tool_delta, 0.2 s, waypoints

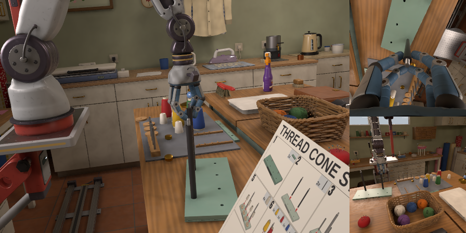R 16 261 950, 1 100 0, -92 0 -38, 13, tips 18 -14 146, 18 14 146, -18 7 145, -18 -7 144. Base. Camera 458, -2 27 96, 100 8 0

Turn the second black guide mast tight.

R501506500500500459506t500497500i500503500m500502500r500498500 B500499500
